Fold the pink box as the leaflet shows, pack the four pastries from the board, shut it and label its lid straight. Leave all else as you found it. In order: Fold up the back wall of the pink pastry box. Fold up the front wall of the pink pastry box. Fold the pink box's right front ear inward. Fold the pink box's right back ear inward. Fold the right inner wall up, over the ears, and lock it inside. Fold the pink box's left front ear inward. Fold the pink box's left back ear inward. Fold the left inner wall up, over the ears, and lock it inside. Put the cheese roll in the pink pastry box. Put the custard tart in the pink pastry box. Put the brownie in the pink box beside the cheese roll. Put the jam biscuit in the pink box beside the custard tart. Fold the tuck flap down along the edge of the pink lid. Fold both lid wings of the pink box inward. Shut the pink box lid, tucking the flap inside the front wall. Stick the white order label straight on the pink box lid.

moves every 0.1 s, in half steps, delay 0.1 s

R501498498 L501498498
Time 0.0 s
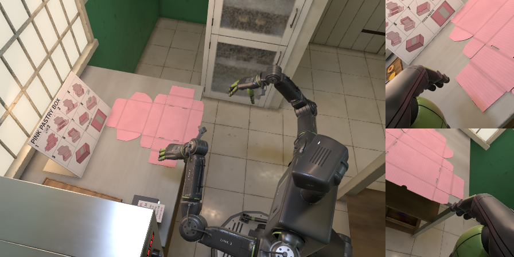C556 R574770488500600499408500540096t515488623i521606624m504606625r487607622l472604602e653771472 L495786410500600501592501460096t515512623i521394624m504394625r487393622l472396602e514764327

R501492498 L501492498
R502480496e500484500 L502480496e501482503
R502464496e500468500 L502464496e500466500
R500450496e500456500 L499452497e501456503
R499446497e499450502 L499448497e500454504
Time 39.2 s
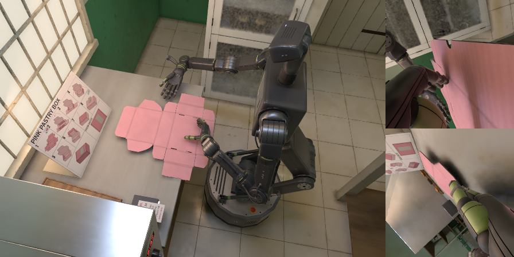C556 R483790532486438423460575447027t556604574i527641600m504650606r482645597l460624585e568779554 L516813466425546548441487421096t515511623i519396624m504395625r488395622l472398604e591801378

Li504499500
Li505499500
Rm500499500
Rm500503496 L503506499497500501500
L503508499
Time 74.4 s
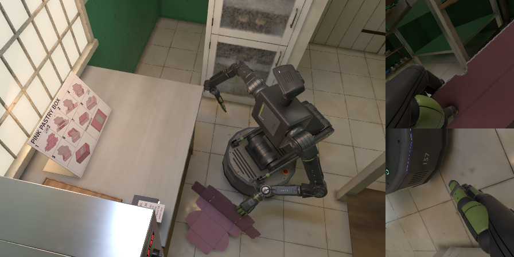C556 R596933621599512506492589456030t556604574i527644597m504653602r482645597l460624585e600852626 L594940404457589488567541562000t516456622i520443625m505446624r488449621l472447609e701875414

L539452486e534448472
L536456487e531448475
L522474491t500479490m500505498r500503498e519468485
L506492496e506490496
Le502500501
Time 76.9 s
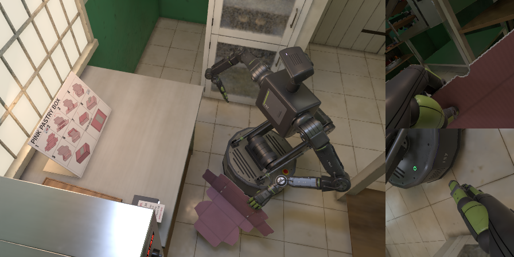C556 R596901621599512506492589456030t556604574i527644597m504653602r482645597l460624585e600819627 L602898402457589488567541562000t516457623i521444625m505446625r487448621l472447610e708833408

R500456500e500458500 L501458498e502458501
R501458498e500458500 L498460499e502460501
R499460497e500460500 L498460499i500521490e500462500
R498460499e500462500 L500462500e502462501
R500460500e500462500 L501460498e502460501
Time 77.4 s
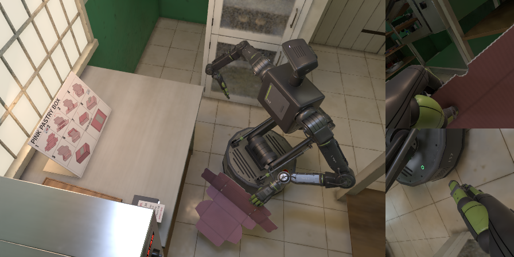C556 R596889621599512506492589456030t556604574i527644597m504653602r482645597l460624585e600808627 L602887402457589488567541562000t516457623i522444625m505446625r487449621l473447610e708821408

R500460500e500462500 L499460497t498479490i497519490e501460503
R499456497e502458501 L498458499i496519491r501505498l500502499e500460500
R499460497e500462500 L498462499e499462502
R500460500e500460500 L498460499e502460501
R500460500e500460500 L498460499t498476489i492515492m500503498l501502499e502460501
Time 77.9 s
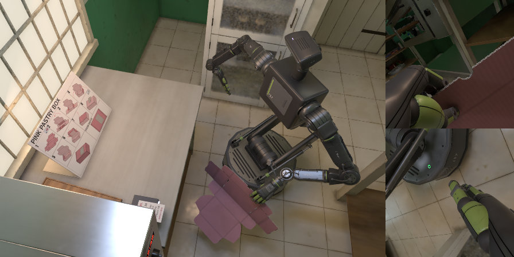C556 R596879621599512506492589456030t556604574i527644597m504653602r482645597l460624585e600797627 L602876402457589488567540562000t516460624i528448624m505447625r488448621l472447609e708810408

R498460499e500462500 L501462498e501460503
R498458499e502460501 L501460498e502460501
R501458498e502460501 L500460500t505477490i502518492e502462501
R501460498e500462500 L498462499e499462502
R498458499e500460500 L498458499e500460500
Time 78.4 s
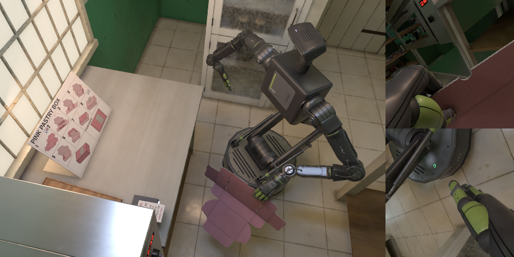C556 R596867621599512506492589456030t556604574i527644597m504653602r482645597l460624585e600786627 L602865402457589488567540562000t511458623i517445625m504446624r488449621l473448609e708800408

R498460499e500462500 L499460497t506477490i503519491l499500500e502460501
R499460497e500462500 L501462498e501462503
R501460498e501462498 L498462499e501462503
R500456500e502458501 L498458499e500458500
R498456499e500458500 L499458497e500458500
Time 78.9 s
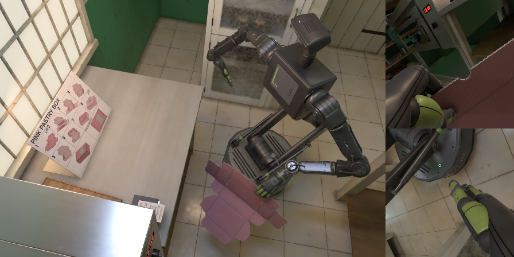C556 R596857621599512506492589456030t556604574i527644597m504653602r482645597l460624585e600775627 L602854402457589488567541562000t512458623i517445625m504446624r488449621l472448609e708789408

R499456497e500458500 L501458498e502458501
R499458497e500460500 L500460500e502460501
R500460500e500460500 L498460499t507477490e500462500
R500460500e500462500 L499460497e500462500
R498462499e501464498 L499464497e501464503
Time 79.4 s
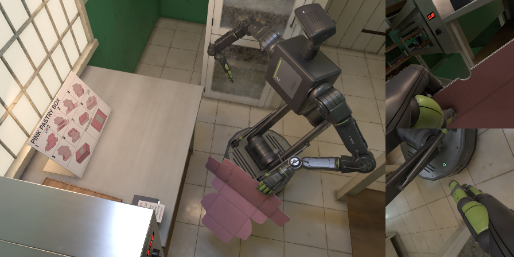C556 R596845621599512506492589456030t556604574i527644597m504653602r482645597l460624585e600764627 L602843402457589488567541562000t512458623i517445625m504446624r488449621l472448609e708777408

R499470497e500470496 L498470499e499468506
R499476497e498478495 L498478499e499474506
R498484499e499484497 L500484500e500484504
R501490498e500492500 Lt508477490i502520490m500503499e502492501
R501494498
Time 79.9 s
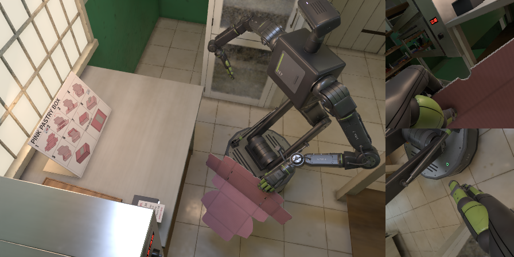C556 R596839621599512506492589456030t556604574i527644597m504653602r482645597l460624585e600758626 L602837402457589488567541562000t512458623i517445625m504446624r488449621l472448609e708771409

L499498497
Li497517492
hold
hold
Li500520490 B497502502
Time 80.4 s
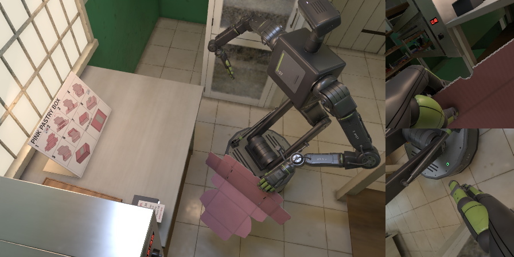C556 R596839621599512506492589456030t556604574i527644597m504653602r482645597l460624585e600758626 L602836402457589488567541562000t515458623i519445625m504447625r488450620l472448609e708771409

B489507509
B477514520
B465521529
B456526536
B450528540
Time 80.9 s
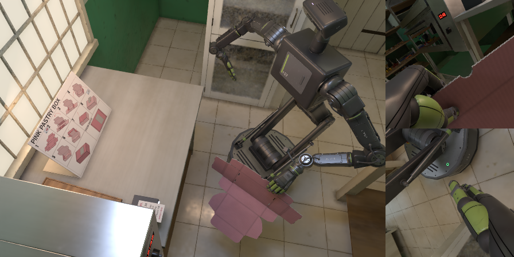C556 R601839616598512513495589455030t556604574i527644597m504653602r482645597l460624585e607758621 L622837398458590486563540567000t516458623i520445625m504447625r488450621l472448609e733771413

B448529542
B449529542
Lt503478490 B454526538
B461522532
B471517524
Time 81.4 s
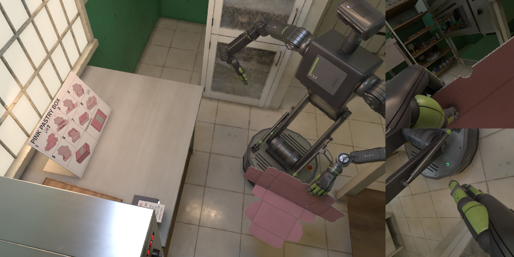C556 R618839608595513528501589455030t556604574i527644597m504653602r482645597l460624585e621758614 L672836396460589479552541575000t515458623i520445625m504447625r488450621l472448609e776771427

B483510515
hold
hold
hold
hold
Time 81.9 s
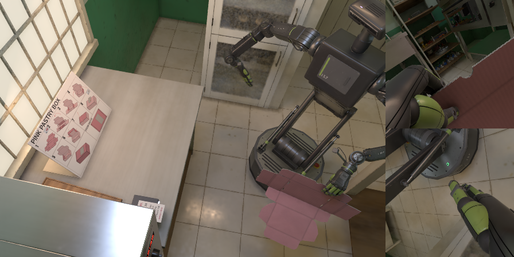C556 R621839606594512531503589455030t556604574i527644597m504653602r482645597l460624585e623758613 L683837396461589478549540577000t515458623i520445625m504447625r488450621l472448609e783772430

hold
hold
hold
hold
hold
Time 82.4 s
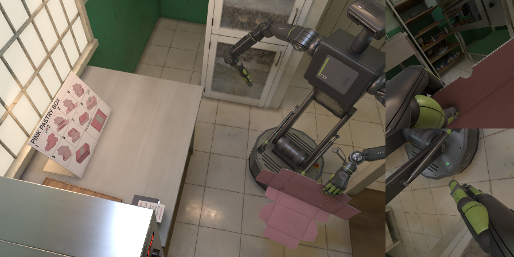C556 R621839607594512531503589455030t556604574i527644597m504653602r482645597l460624585e623758613 L683836396461589478549541577000t515458623i520445625m504447625r488450621l472448609e783771430

R489480477490498502500 L473470495495504502500
R479464453480496503500 L447442493489506504500
R474456444478496504500 L437430492488506505500
R474456444478496504500 L437430492488508505500
R475458447476496503500 L438432493487508504500e469510473
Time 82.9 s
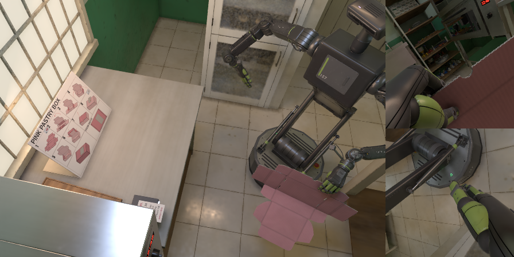C556 R617832597593520532502582443030t556604574i527644597m504653602r482645597l460624585e623754614 L672824395458587473551547572000t515458623i520445625m504447625r488450621l472448609e778774426

R475458447476498503500 L438432493486508506500
R476458445476498503500 L438432493487508507500
R476458445479496503500 L440432494488508505500
R475458447479496503500 L440432494488506505500
R475456447476496503500 L438430493487506507500
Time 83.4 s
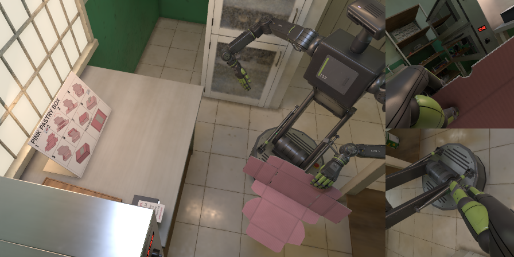C556 R610821583591530530502568426030t556604574i527644597m504653602r482645597l460624585e621753614 L655805394452581466554558561000t515458623i520445625m504447625r488449621l472448609e767778420

R475458447476498503500 L438432493486508506500t502478490m500502499r500503499e447510471
R477458448478498504500 L438432493487508504500
R478458446478496504500 L439430492488508505500
R477458448476496503500e473486491 L441432492488508505500
R477458448476496503500e467474490 L441432492488508505500
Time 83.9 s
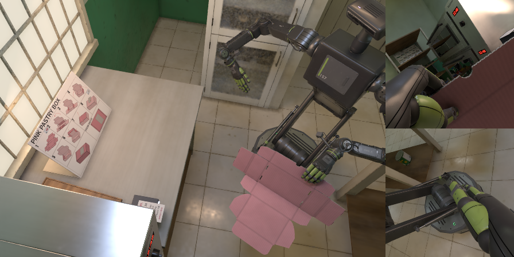C556 R602810568588540525502549413030t556604574i527644597m504653602r482645597l460624585e617752612 L638786392446574460555567550000t515458623i520445625m504446625r487449621l472448609e751781412

R477458448478498504500e472484488 L440432494487508507500t503479491r501504498l501501500
R475458447478498504500 L440430494486506506500
R477458448478498504500 L442432495487506504500
R477458448476498503500 L443430493487508507500
R479458449476496503500 L443430493487508507500
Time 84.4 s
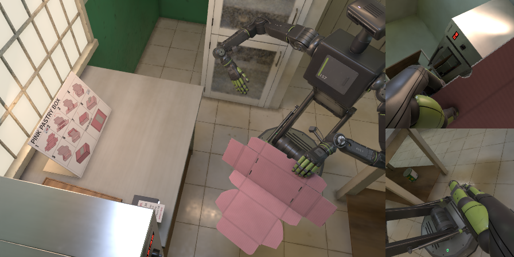C556 R595799554586549518504529404030t556604574i527644597m504653602r482645597l460624585e610751608 L621768391441567455555575538000t515458623i520445625m504446625r488449621l473448609e733779406

R479458449478496504500 L442430495487508504500m500501500
R479458449478498504500 L442432495487508504500e437472479
R478458451476498503500 L443432493487508507500e438468480
R478458451476496503500 L443430493487508507500
R479458449478496504500 L442428495487508507500
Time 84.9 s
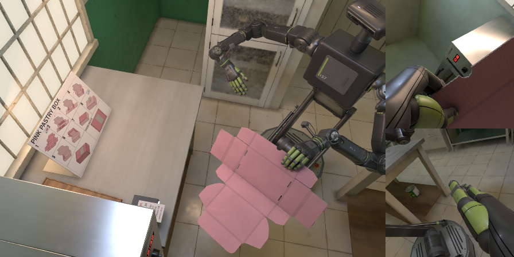C556 R588789539583555509507507400030t556604574i527644597m504653602r482645597l460624585e604755601 L604749389434558452554581524000t515458623i520445625m504446625r488449621l472448609e715771401

R480462452478498504500 L448434496488506505500
R489476472 L471460496491504504500
R499490493 L494484499
R504496500500500500500
hold
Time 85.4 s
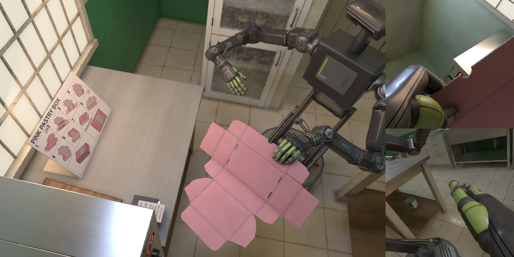C556 R584782531582557504509495401030t556604574i527644597m504653602r482645597l460624585e601758597 L594738388431553451552584516000t515458624i520445625m504446625r488449621l472448609e708767400

hold
hold
hold
R506498501 L504496500
L506494501
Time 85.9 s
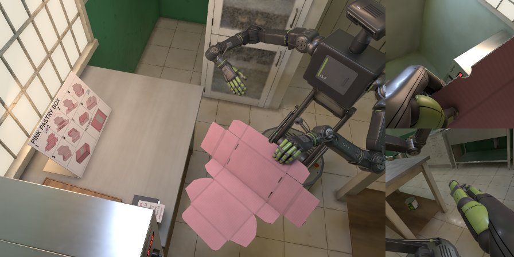C556 R584782531582557504509494401030t556604574i527644597m504653602r482645597l460624585e601758597 L594738388431553451552584516000t515458624i520445625m504446625r488449621l472448609e708767400

hold
R504498502
hold
hold
B501501498
